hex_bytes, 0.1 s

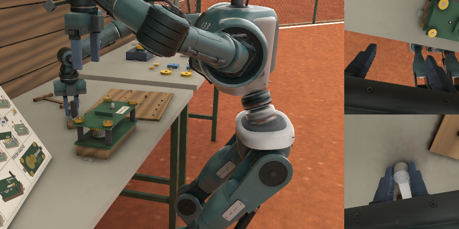R -362 531 1417, 0 100 1, 94 -1 33, 23. L -209 238 1004, 0 100 0, 29 0 96, 80. Base. Camera 559, 1 35 94, 100 -2 0

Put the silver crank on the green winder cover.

7F58107298007EE65FDF080080080080080080045B800800800
